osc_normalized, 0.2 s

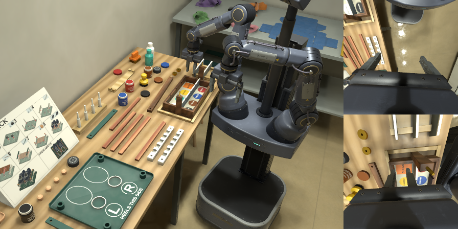R -3 -465 101, 1 0 -100, -20 98 0, 28. L 370 -73 321, 0 0 -100, 0 100 0, 110. Base. Camera 1496 424 1175, -65 -43 -63, -59 81 5

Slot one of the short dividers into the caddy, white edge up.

[-0.353, -0.004, 0.031, 0.000, 0.000, 0.000, 0.48, 0.000, 0.000, 0.000, 0.000, 0.000, 0.000, -1.00, 0.000, 0.000, 0.000]
